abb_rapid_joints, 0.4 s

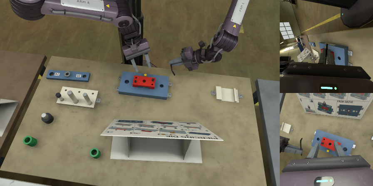R joints 89 38 -116 126 -53 -39 -9, 404 -70 193, 42 18 -89, -1 -98 -20, 50. L joints 63 45 -97 83 -55 38 86, 382 95 129, -40 -70 -59, 45 40 -79, 6. Torso joints 915. Base. Camera 888 -227 902, -45 13 -89, 29 96 -1
T_ROB_R: MoveAbsJ [89.5,37.9,-115.7,126.4,-53.1,-38.8,-8.7], vmax, fine, tool0;
T_ROB_R: g_MoveTo 50.3;
T_ROB_L: MoveAbsJ [63.1,44.8,-96.8,83.4,-55.3,37.9,86.2], vmax, fine, tool0;
T_ROB_L: g_MoveTo 5.6;
Set_torso [915.4];
Set_base [0.0,0.0,0.0];

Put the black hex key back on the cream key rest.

T_ROB_R: MoveAbsJ [92.1,56.2,-122.6,131.0,-47.0,-40.8,-20.4], vmax, fine, tool0;
T_ROB_L: MoveAbsJ [82.5,32.3,-118.6,71.7,-71.2,40.4,66.0], vmax, fine, tool0;
T_ROB_L: g_MoveTo 0.0;
